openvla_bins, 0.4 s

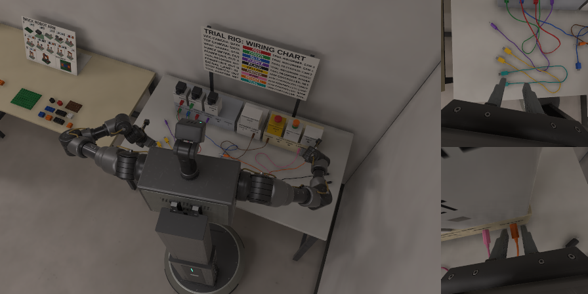R 508 42 2022, 19 1 98, 93 32 -18, 27. L -373 -26 1912, 23 18 96, 81 52 -29, 36. Base. Camera 1874, -1 -48 -88

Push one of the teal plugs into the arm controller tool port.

120 132 110 129 126 125 62 128 128 128 128 128 128 83 128 128 128
